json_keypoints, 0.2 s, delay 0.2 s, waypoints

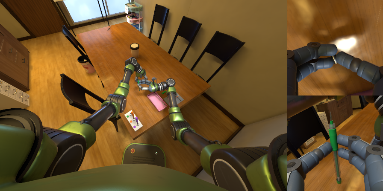R 589 83 153, 28 96 -9, 95 -29 -14, 5, tips 0 -12 145, 12 10 147, -12 10 146. L 712 85 34, 0 0 -100, 17 -99 0, 0, tips 0 10 129, 12 -6 130, -12 -9 131. Base. Camera 105 6 741, 54 5 -84, 9 -100 0
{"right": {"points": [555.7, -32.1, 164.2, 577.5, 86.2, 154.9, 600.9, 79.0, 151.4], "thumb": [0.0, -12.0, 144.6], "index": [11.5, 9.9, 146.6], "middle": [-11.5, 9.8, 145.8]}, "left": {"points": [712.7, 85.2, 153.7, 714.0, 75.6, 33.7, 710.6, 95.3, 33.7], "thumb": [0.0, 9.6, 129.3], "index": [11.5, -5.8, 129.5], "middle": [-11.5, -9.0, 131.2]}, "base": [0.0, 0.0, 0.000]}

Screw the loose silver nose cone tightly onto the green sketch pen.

{"right": {"points": [555.1, -31.3, 163.8, 579.1, 86.3, 154.2, 598.0, 80.5, 151.4], "thumb": [0.0, 3.5, 137.8], "index": [11.5, -4.9, 139.8], "middle": [-11.5, -1.9, 140.4]}, "left": {"points": [682.1, 98.3, 199.0, 698.7, 76.2, 81.8, 698.5, 96.3, 79.7], "thumb": [0.0, 8.0, 127.7], "index": [11.5, -5.7, 129.6], "middle": [-11.5, -6.1, 128.7]}, "base": [0.4, -0.5, 0.000]}
